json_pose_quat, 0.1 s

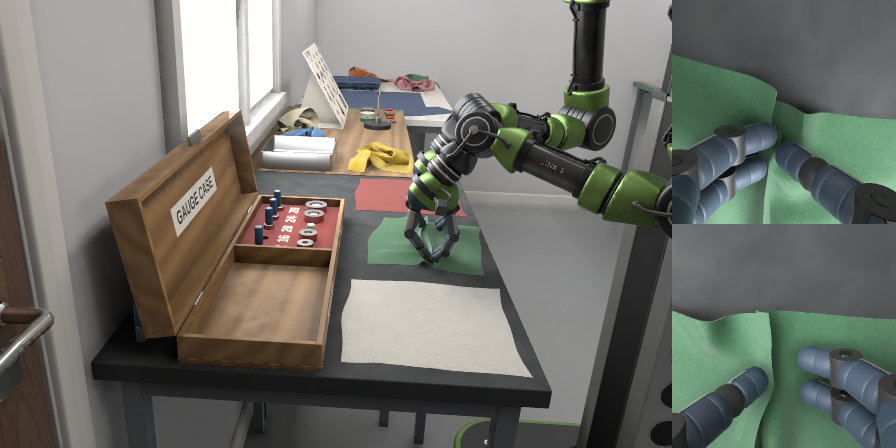R 355 -78 17, 0 0 -100, -100 -1 0, 18, tips 0 -18 145, 12 17 147, -12 17 147. L 375 84 17, 0 1 -100, 100 0 0, 2, tips 0 4 145, 12 -13 147, -12 -18 146. Base. Camera 497 1101 464, 5 -93 -36, -100 -6 3
{"right": {"position": [0.355, -0.078, 0.017], "rotation": [0.001, -0.710, 0.704, 0.001], "gripper": 0.018, "thumb": [0.000, -0.018, 0.145], "index": [0.012, 0.017, 0.147], "middle": [-0.012, 0.017, 0.147]}, "left": {"position": [0.375, 0.084, 0.017], "rotation": [0.003, -0.708, -0.706, -0.003], "gripper": 0.002, "thumb": [0.000, 0.004, 0.145], "index": [0.012, -0.013, 0.147], "middle": [-0.012, -0.018, 0.146]}, "base": [0.000, 0.000, 0.000]}

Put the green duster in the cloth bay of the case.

{"right": {"position": [0.352, -0.078, 0.017], "gripper": 0.010, "thumb": [0.000, -0.013, 0.145], "index": [0.012, 0.012, 0.147], "middle": [-0.012, 0.012, 0.147]}, "left": {"gripper": 0.000, "thumb": [0.000, 0.001, 0.144], "index": [0.012, -0.008, 0.145], "middle": [-0.012, -0.015, 0.145]}}
